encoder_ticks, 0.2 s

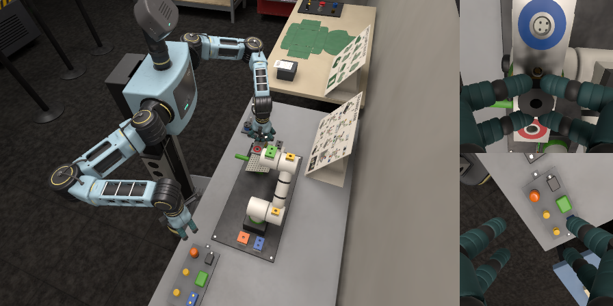R joints 98 131 -93 137 -91 95 -134, 219 -460 1075, 0 0 -100, 76 -64 0, 58, tips 18 -37 131, 19 37 131, -19 37 131, -19 -37 131. L joints 78 28 -97 103 -104 80 72, 413 52 954, 0 1 -100, 100 -9 0, 5, tips 19 11 108, 19 -11 108, -19 -10 108, -19 9 108. Torso joints 802. Base. Camera 486 -736 1896, -17 58 -80, 98 21 -6
3161,3539,987,3603,1007,3132,521,58,18,-37,131,19,37,131,-19,37,131,-19,-37,131,2931,2361,944,3223,863,2964,2869,5,19,11,108,19,-11,108,-19,-10,108,-19,9,108,802,0,0,2048

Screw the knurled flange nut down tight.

3161,3538,986,3603,1007,3131,522,58,18,-38,131,19,37,131,-19,38,131,-19,-38,131,2953,2362,922,3227,875,2945,2471,0,19,7,105,19,-3,103,-19,-3,104,-19,4,104,802,0,0,2048
